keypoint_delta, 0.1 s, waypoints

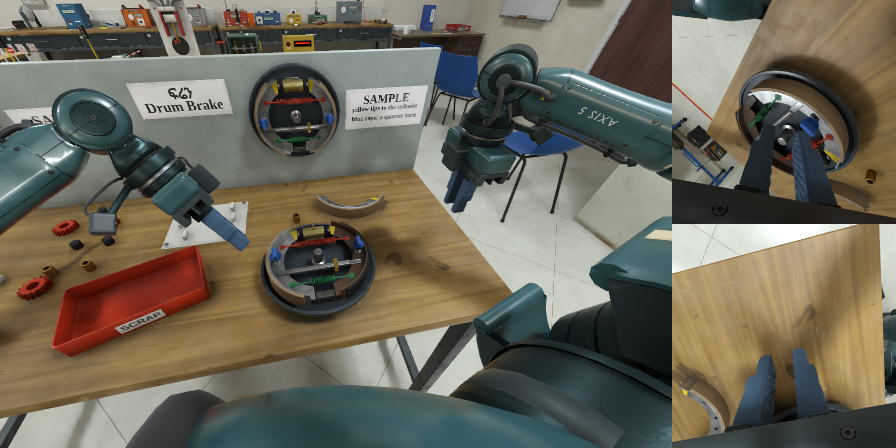R 221 291 376, -1 100 1, 19 1 -98, 17. L -152 285 275, 56 83 -6, -50 39 77, 18. Base. Head -29 43. Camera 436, 0 68 73, 100 0 0

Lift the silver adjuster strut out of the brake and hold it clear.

R499500500500499499500499499 L581486510455519500446531490 B500500500 E501500
